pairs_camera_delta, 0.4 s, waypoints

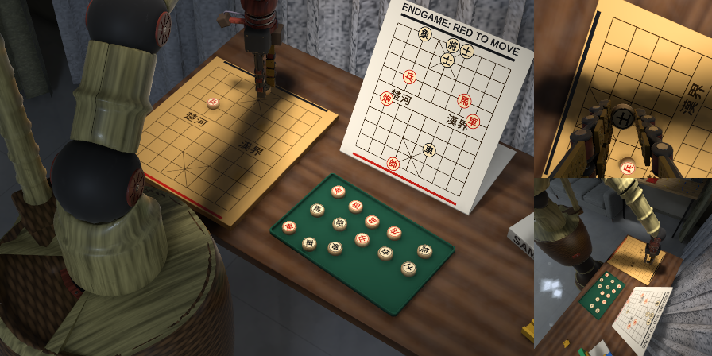R -8 -210 1987, 3 67 74, -23 72 -65, 28. Base. Camera 1449, -3 -66 -75

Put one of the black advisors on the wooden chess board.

position x=-13 y=+0 z=+59 rotation rx=+1.0 ry=+2.2 rz=+2.7 grip=-27 | base forward=+0 left=+0 turn_left=+0.0
